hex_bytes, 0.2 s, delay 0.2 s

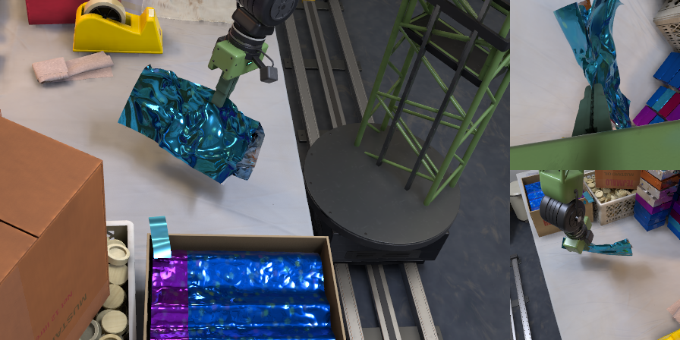R 43 905 967, -25 95 -20, -56 -31 -77, 2. Base. Camera 1821, 9 74 67, 99 -13 0

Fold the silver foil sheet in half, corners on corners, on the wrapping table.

7CF8247FA81282263FFFC800800800
